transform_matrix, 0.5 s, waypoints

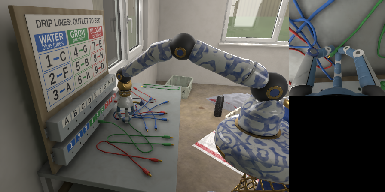R 551 -323 14, 0 0 -100, 85 53 0, 7, tips 0 -15 146, 8 7 144, -5 7 142. Base. Camera 608 530 529, -16 -90 -40, -98 18 0
matrix: -0.534 0.846 -0.003 0.551 0.846 0.534 0.002 -0.323 0.004 -0.002 -1.000 0.014; gripper: 0.007; thumb: 0.000 -0.015 0.146; index: 0.008 0.007 0.144; middle: -0.005 0.007 0.142
base: 0.000 0.000 0.000

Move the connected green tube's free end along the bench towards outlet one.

matrix: -0.534 0.845 0.009 0.552 0.845 0.534 -0.002 -0.322 -0.006 0.006 -1.000 0.036; gripper: 0.000; thumb: 0.000 -0.001 0.139; index: -0.005 -0.003 0.135; middle: 0.003 -0.002 0.136
base: 0.000 0.001 0.000
